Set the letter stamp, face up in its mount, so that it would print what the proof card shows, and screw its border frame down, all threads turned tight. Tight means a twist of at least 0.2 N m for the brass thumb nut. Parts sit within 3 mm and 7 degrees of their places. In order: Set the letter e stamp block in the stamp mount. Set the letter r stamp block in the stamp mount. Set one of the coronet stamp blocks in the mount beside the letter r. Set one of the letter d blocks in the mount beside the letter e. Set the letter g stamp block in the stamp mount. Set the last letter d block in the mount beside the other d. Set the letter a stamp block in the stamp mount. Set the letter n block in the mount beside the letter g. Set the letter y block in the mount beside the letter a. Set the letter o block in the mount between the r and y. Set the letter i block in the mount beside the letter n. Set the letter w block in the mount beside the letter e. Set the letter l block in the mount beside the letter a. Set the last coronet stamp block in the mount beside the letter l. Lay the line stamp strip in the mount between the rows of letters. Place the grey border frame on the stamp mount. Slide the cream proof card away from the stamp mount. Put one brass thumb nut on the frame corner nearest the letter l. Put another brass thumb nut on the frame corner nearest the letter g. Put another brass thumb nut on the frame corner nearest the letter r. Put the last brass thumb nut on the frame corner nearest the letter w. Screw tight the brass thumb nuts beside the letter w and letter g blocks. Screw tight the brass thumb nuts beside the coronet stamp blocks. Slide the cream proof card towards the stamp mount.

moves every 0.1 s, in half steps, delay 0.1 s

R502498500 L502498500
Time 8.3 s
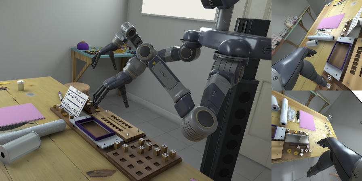C518 R465571557500600500401500486096t515488623i521606624m504606625r487607622l472604602e524564617 L486582456500600500599500514096t515512623i521394624m504394625r487393622l472396602e559575415

B501498504
B502492514
B505483527
B508475540
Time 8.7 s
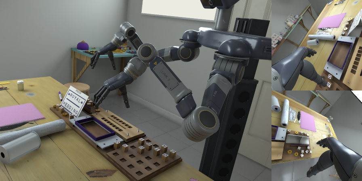C518 R462570553500600500402500482096t515488623i521606624m504606625r487607622l472604602e518564616 L488582453500600500598500518096t515512623i521394624m504394625r487393622l472396602e562575417

B510468551
B512463561
B514459568
B515457572
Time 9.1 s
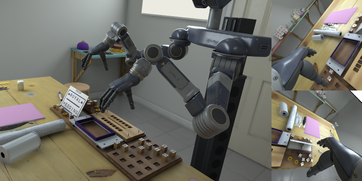C518 R451571542500600500407500464096t515488623i521606624m504606625r487607622l472604602e496564613 L494582448500600500593500536096t515512623i521394624m504394625r487393622l472396602e575575425

B516456574
B516456573
B514458569
B512462563
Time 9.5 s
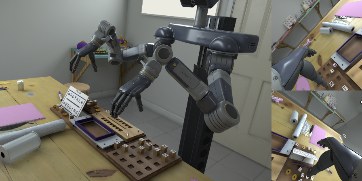C518 R441571525501600500417501445096t515488623i521606624m504606625r487607622l472604602e469564604 L504582442500600500583500555096t515512623i521394624m504394625r487393622l472396602e588575437

B511468555
B509474544
B506481532
B503489518
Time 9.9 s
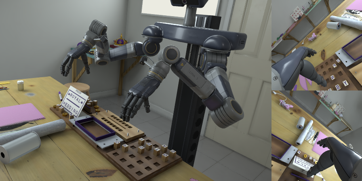C518 R437571513501600500425501434096t515488623i521606624m504606625r487607622l472604602e454564595 L511582440500600500575500566096t515512623i521394624m504394625r487393622l472396602e595575446

hold
hold
hold
hold
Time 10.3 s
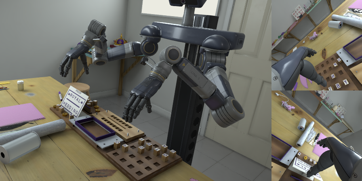C518 R438570512500600500426500433096t515488623i521606624m504606625r487607622l472604602e453564594 L512582439500600500574500567096t515512623i521394624m504394625r487393622l472396602e595575447

hold
hold
hold
hold
R478504496500504500500 L518498499500516500500
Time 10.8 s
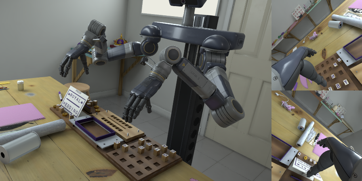C518 R437571512500600500426500433096t515488623i521606624m504606625r487607622l472604602e453564594 L511582439500600500574500567096t515512623i521394624m504394625r487393622l472396602e595575447

R451512492500510500500 L539498497500534500500
R431520488500514500500 L568500493500556500500
R421526484500514502500 L591500491500576500500
R420530484500516502500 L601498491500586500500
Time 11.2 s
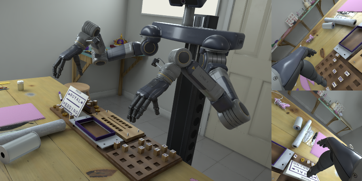C518 R425574510501600500421501439096t515488623i521606624m504606625r487607622l472604602e453564592 L522582438501600500592499540096t515512623i521394624m504394625r487393622l472396602e609579451

R421530486500516502500e499494484 L601498491502588500500
R444526492498510502500 L601500491502588500500
R472518497498506502500 L595500490500584500500e551468501
R490510500 L574500492500566500500e550454492
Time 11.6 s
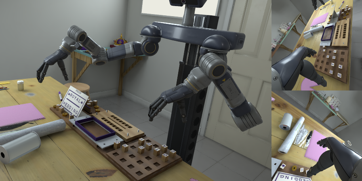C518 R411580507501600500416501446096t515488623i521606624m504606625r487607622l472604602e453563589 L544582436500600500597500476096t515512623i521394624m504394625r487393622l472396602e622578455

L551504497502542500500e536460494
L524508500502522498500e521476497
L508508501e511484498
hold
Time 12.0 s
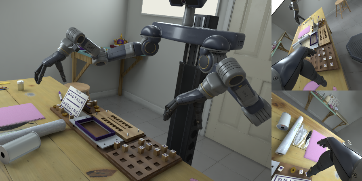C518 R410581507500600500415500447096t515488623i521606624m504606625r487607622l472604602e453564589 L553583435500600500586500450096t515512623i521394624m504394625r487393622l472396602e628572454

hold
hold
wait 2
R504496503 L502498502
hold
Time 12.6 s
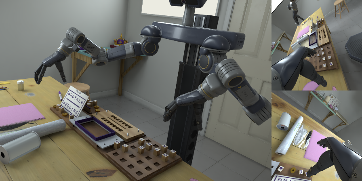C518 R411581507500600500415500447096t515488623i521606624m504606625r487607622l472604602e453564589 L553584435500600500587500450096t515512623i521394624m504394625r487393622l472396602e628572454

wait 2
Lm500501500
Li498500500m500515500r500508501l500501501
Li496500500m500547485r500538496l502520507
Li495500500m501555465r502563471l505552498
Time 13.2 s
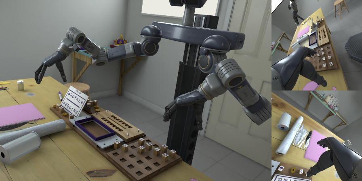C518 R411581507500600500415500447096t515488623i521606624m504606625r487607622l472604602e453564589 L553584435500600500587500450096t515512623i520394624m504403625r488398622l472397603e628572454

Lm502542453r502554450l507563471
Li498500500m502518464r502527451l505542452
Lr501505472
Ll501500484
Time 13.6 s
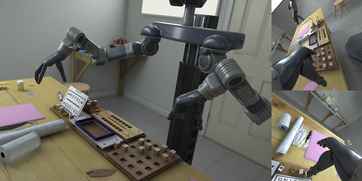C518 R411581507500600500415500447096t515488623i521606624m504606625r487607622l472604602e453564589 L553584435500600500587500450072t515512623i516395624m506456576r490460569l478462565e628572454

Ll501500498
Rm500499500 Lm500500499r500500499l501500498
Ri498500500m500485500r500492501l500499501 Ll500499497
Ri496500500m500453485r500462496l502480507
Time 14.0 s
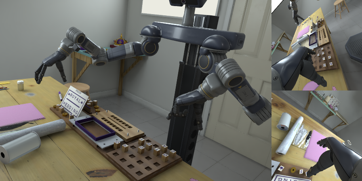C518 R411581507500600500415500447096t515488623i521606624m504603625r487605622l472604602e453564589 L553584435500600500587500450072t515512623i516394624m506456574r490460567l479461561e628572454

Ri495500500m501445465r502437471l505448498
Rm502458453r502446450l507437471
Ri498500500m502482464r502473451l505458452
Rr501495472
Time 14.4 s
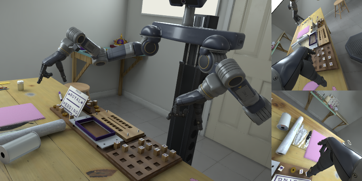C518 R411581507500600500415500447072t515488623i516604624m506545580r489540576l479538579e453564589 L553584435500600500587500450072t515512623i516394624m506456574r490460566l479461560e628572454

Rm501498494l500500482
hold
R501502506500504500500t500508501i500492501r500500499l501500498 Lt500492501i500508501
R500504510500512500500t500512501i500489501 Lt500488501i500511501
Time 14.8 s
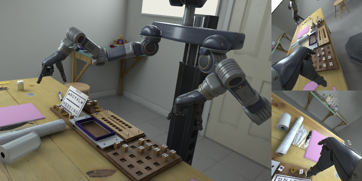C518 R411581507500600500415500448069t515489623i516603624m506543574r490540567l479538561e453564589 L553584435500600500587500450069t515511623i515397624m506456574r490460566l479461560e628572454

R502506514500518500500t500513501i500488501 Lt500488501i500512501
R503506517500518500500t500513500i500487500 Lt500488500i500513500
R503508519500522500500t500513500i500486500 Lt500487500i500514500
R502514525500528500500t500513500i500487500 Lt500487500i500513500
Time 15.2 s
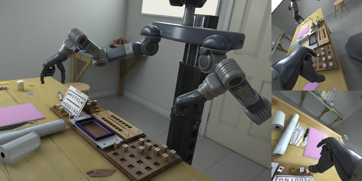C518 R411583511500600500407500464039t515509624i516583625m507543574r490540566l479539560e453565590 L553584435500600500587500450041t515492624i516417625m506456574r490460566l479461560e628572454

R503518527500534500500t500513500i500487500 Lt500488500i500513500
R503520529500536500500t500511500i500488500 Lt500489500i500512500
R503520527500536500500t500509500i500488500e502506498 Lt500491500i500512500
R503522529502536500500t500508500i500496500 Lt500491500i500504500
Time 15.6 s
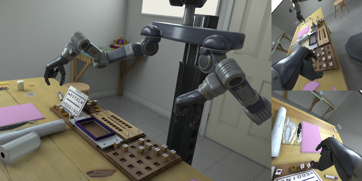C518 R411587516500600499401500487021t515520624i516570625m507543574r490540566l479539560e454568590 L553584435500600500587500450022t515480624i516430625m506456574r490460566l479461560e628572454

R503524529502536500500t500502500i499496500 Lt500492500i499504500
R505524527500536500500t500503500 Lt500494498i500509498m500500499r500500499l500500499
R503524527500534500500i500497499 Lt500499500i500502500m500501500l501500500
R502524525500530500500t501513497i502488497m500500498r500501498l500501498 Lt500492498i501507498m500500499l500500499
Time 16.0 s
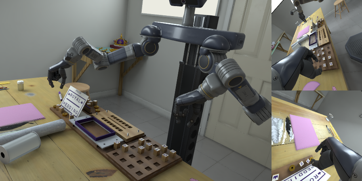C518 R412593522500600500401500514015t515525624i515567625m507543574r490540566l479539560e456571589 L553584435500600500587500450011t515473623i515437624m506457574r490460566l479461559e628572454

R503526519500524500500t500503500i500498500m499500500r500500499l500501500 Lt501482495i502515495m500500497r500500497l500500498
R504524515502518500500t501509498i501492498m500500498r500500498l500501498 Lt500499500i500501500m500500501r500500501l500500501
R502524513502514500500t499496501i499506501m500500501r500500501l500500501 Lt500507502i499492502r500500501l500500501
R500524510500510500500i499505501e502506500 Lm500500502
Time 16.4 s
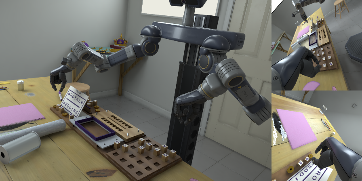C518 R412598525499600500404499529004t516533623i516560624m506543573r490540565l479540559e457574589 L553584435500600500587500450004t515467623i516440624m506457574r490460566l479461559e628572454

R501526508500508500500
R501524504
R502524500
R502524500
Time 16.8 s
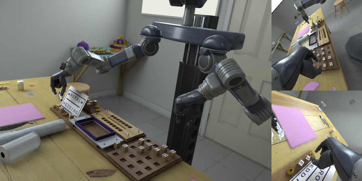C518 R412604526499600501405499532011t515528624i515566625m506543574r490540566l478539560e458576589 L553584435500600500587500450013t515473624i515434625m506457574r490460566l478461560e628572454

R502524502
R499522504
R500518502
R502518502
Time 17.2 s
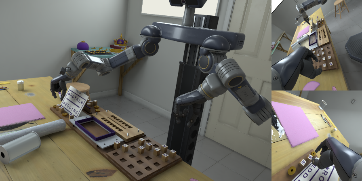C518 R412609526499600500405499532012t515528624i515566625m506543574r490540566l478539560e460579590 L553584435500600500587500450013t515473624i515434625m506457574r490460566l478461560e628572454

R502516502
R500512502
R500508502
R502506502
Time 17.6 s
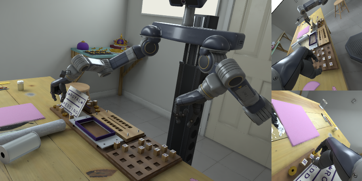C518 R412612526499600501405499532012t515528624i515566625m506543574r490540566l478539560e460580590 L553584435500600500587500450013t515473624i515434625m506457574r490460566l478461560e628572454

R502504502
hold
hold
hold
R500508502
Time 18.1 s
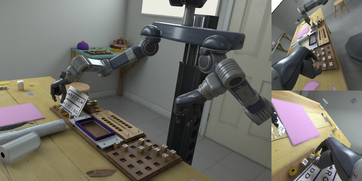C518 R412613526499600501405499532012t515528624i515566625m506543574r490540566l478539560e461581590 L553584435500600500587500450013t515473624i515434625m506457574r490460566l478461560e628572454

R502516502498498500500
R502522500e503504505
R500524500t500504500i500497500
R500520502t500505500i500496500
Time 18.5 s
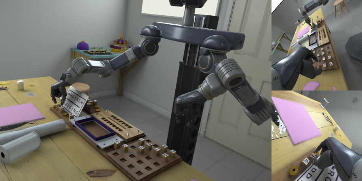C518 R412617525500600500405500531012t515528624i515566625m506543574r490540566l478539560e462582591 L553584435500600500587500450013t515473624i515434625m506457574r490460566l478461560e628572454

R502512502i500496500
R502506502t500501500i500499500
Rt501504499i501495499m500500499r500500499l500500499
Rt501506498i501493498m500500497r500500497l501500497
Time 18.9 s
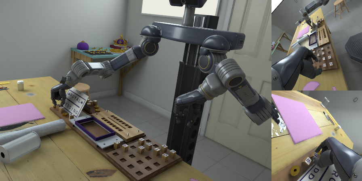C518 R412619526500600500405500531006t515531624i515563625m506543574r490540566l478539560e462583591 L553584435500600500587500450013t515473624i515434625m506457574r490460566l478461560e628572454

R500496502t501507498i501493498
R500484502m500500497r500500497
R502470502t500506499m500500497r500500497l500500498
R507454497m500500497l500500498
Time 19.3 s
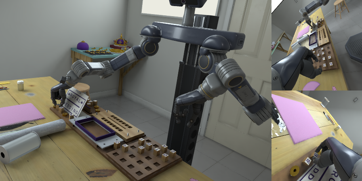C518 R412617526500600500405500531005t515533624i516561625m507543571r490540563l479539557e461582591 L553584435500600500587500450013t515473624i515434625m506457574r490460566l478461560e628572454

R512442488m500500497r500500497l500500498
R530440467m500500497r500500497l501501498e484470465
R552446446e487470447
R562456434m500501498r500501498l500501498e495474434
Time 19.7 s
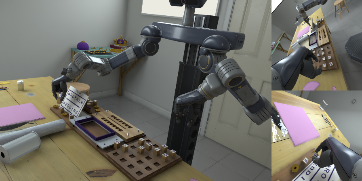C518 R417605520499600500405500531005t515533624i516561625m507543567r490540559l479540554e459576584 L553584435500600500587500450013t515473624i515434625m506457574r490460566l478461560e628572454

R567468430e502480427
R568482433500496498500e508486432
R567494440500488498500m500500499r500502499e511494447
R555496465500472500500
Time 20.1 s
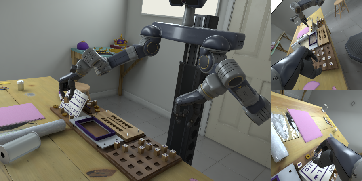C518 R433600504500600500404500527005t515533624i516561625m507544565r490541558l478541553e460573571 L553584435500600500587500450013t515473624i515434625m506457574r490460566l478461560e628572454

R546498492500454500500
R549500508498434500500
R558500514498418500500e495522576
R565500513500408500500e496516583
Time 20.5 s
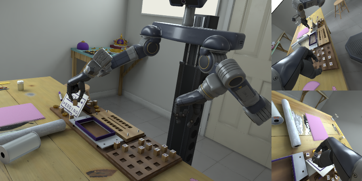C518 R443600503500600500401500489005t515533624i516562625m507544565r490542557l478541553e460577581 L553584435500600500587500450013t515473624i515434625m506457574r490460566l478461560e628572454

R569500512500402498500e502516582
R571500512500400498500e507514578
R571500514500400500500e510510571
R569498514500402500500e510508559
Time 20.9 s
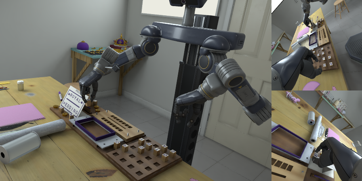C518 R458600505500600501434500425005t515533624i516562625m507544565r490542557l478541553e461580597 L553584435500600500587500450013t515473624i515434625m506457574r490460566l478461560e628572454

R569498512498402498500e507500544
R569500512498400498500
R569500512500402498500
R565504511500406498500
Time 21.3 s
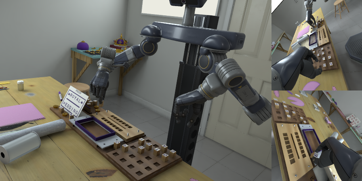C518 R473600508499600500503500400005t515533624i516561625m507544565r490542557l478541553e461579604 L553584435500600500587500450013t515473624i515434625m506457574r490460566l478461560e628572454

R561510510500412498500
R549524510500428498500
R537536506500446498500e501508484
R523544506500468498500e507512493
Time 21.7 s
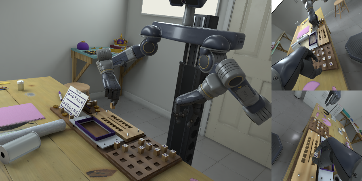C518 R485604510500600500558500419005t515533624i516561625m507544565r490542557l478541553e461580600 L553584435500600500587500450013t515473624i515434625m506457574r490460566l478461560e628572454

R511544504500484500500e510518500
R504536503e511516504
R502524502e510512504
R500512502e504506503
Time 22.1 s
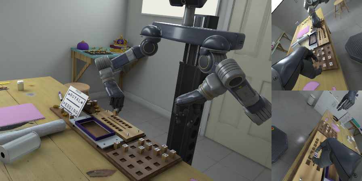C518 R488612510500600500567500426005t515533624i516561625m507544565r490542557l478541553e463583600 L553584435500600500587500450013t515473624i515434625m506457574r490460566l478461560e628572454

hold
hold
hold
R502502502
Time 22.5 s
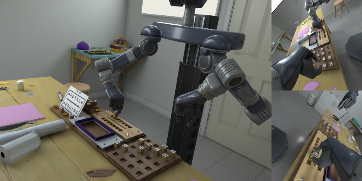C518 R488613510500600500567500426005t515533624i516561625m507544565r490542557l478541553e463584601 L553584435500600500587500450013t515473624i515434625m506457574r490460566l478461560e628572454

R501506504500502500500
R501508504
R502510502
R500510502
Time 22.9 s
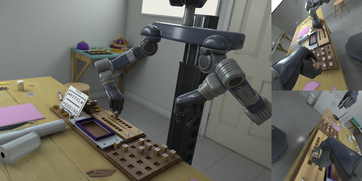C518 R488615510500600500566500425005t515533624i516561625m507544565r490542557l478541553e464585601 L553584435500600500587500450013t515473624i515434625m506457574r490460566l478461560e628572454

R500508502
R500506502
hold
hold
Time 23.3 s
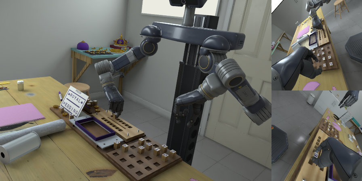C518 R488617510500600500567500425005t515533624i516561625m507544565r490542557l478541553e465585601 L553584435500600500587500450013t515473624i515434625m506457574r490460566l478461560e628572454

R502500502
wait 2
R500500502t501505499i500496499
Rt500502500i500499500
Rt500499500i500501500
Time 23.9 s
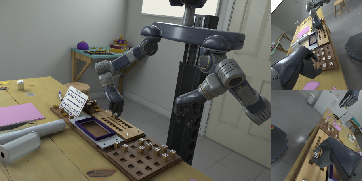C518 R488617510500600500567500425006t515532624i515562625m507544565r490542557l478541553e465585601 L553584435500600500587500450013t515473624i515434625m506457574r490460566l478461560e628572454

R502494502t500498500i500502500
R502482502t500496500i500503500
R497468504t500497500
R481456519497504504500m500500502r500499502l500500502
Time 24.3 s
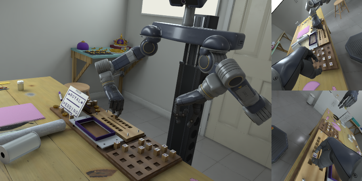C518 R488613510500600500567500425011t515529625i515565625m507544565r490542557l478541553e464584601 L553584435500600500587500450013t515473624i515434625m506457574r490460566l478461560e628572454

R461450538495510505500t500499500m500501504l500499504
R442458555492514509500t500499500m500500504r500498506e506486562
R428468565490516510500l500500503e517490576
R423482572492518513500m499500502r500499504l500500502e530500576
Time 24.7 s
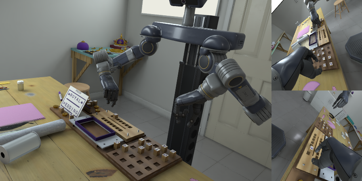C518 R475604521493600495559500419012t515528624i515566625m507544569r491540562l478540557e465581614 L553584435500600500587500450013t515473624i515434625m506457574r490460566l478461560e628572454

R421496572492518513500m499500502e540508572
R421504570492518513500r500500502l500500501e546512565
R421508572494518513500m500500502l501500501e547512557
R423514572494516513500m500500502r500500502l501499502e546512549
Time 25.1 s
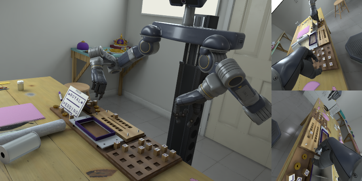C518 R455605538481598490546500411012t515528624i515566626m506544571r491540565l479540558e475584628 L553584435500600500587500450013t515473624i515434625m506457574r490460566l478461560e628572454

R425520572496512511500m500500502l500500501
R425524572499510508500m500500502l500499501
R431524569499508506500m500500502
R453524549
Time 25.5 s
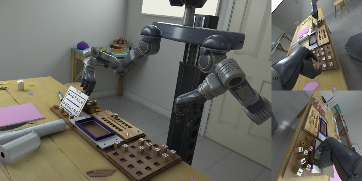C518 R441610551476596489540500408012t515528624i515566626m506544573r491540566l479539560e484586635 L553584435500600500587500450013t515473624i515434625m506457574r490460566l478461560e628572454

R477522527500502502500
R492514509m500500501
R500504502
hold
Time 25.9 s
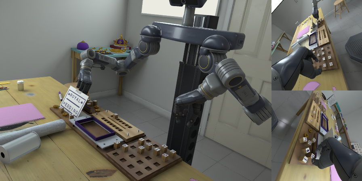C518 R437613554475596489539500408012t515528624i515566626m506544574r491540566l479539560e486588636 L553584435500600500587500450013t515473624i515434625m506457574r490460566l478461560e628572454

hold
R496508499
R490516496e494498497
R492522497
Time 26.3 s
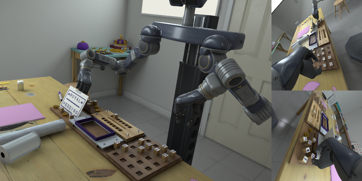C518 R436615554475596489539500408012t515528624i515566626m506544574r491540566l479539560e485588635 L553584435500600500587500450013t515473624i515434625m506457574r490460566l478461560e628572454

R498522500t500505500i500496500
R502518500i500495500
R502512502t500505500i500495500
R502506502t500504499i500495499m500500499r500500499
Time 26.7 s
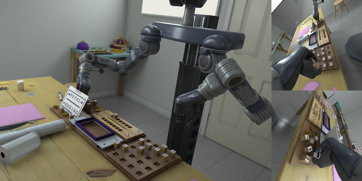C518 R436619554475596489539500408007t515531625i515562626m506544574r491540566l479539560e486589635 L553584435500600500587500450013t515473624i515434625m506457574r490460566l478461560e628572454

Rt501507498i501493498m500500497r500500497l501500498
hold
R500498500t501508498i501492498m500500497r500500497l501500497
R500484500m500500497r500500497l501500497
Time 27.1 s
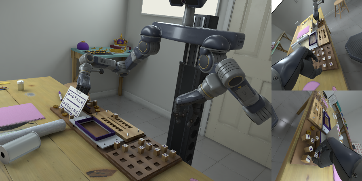C518 R436619554475596489539500408005t515532624i515561626m506544571r491540563l479539557e486589635 L553584435500600500587500450013t515473624i515434625m506457574r490460566l478461560e628572454

R502468500i501493498m500500497
R512452500m500500497r499500497l500500498
R525440498e486478512
R552436491m500500497r500501498l500501498e494482513
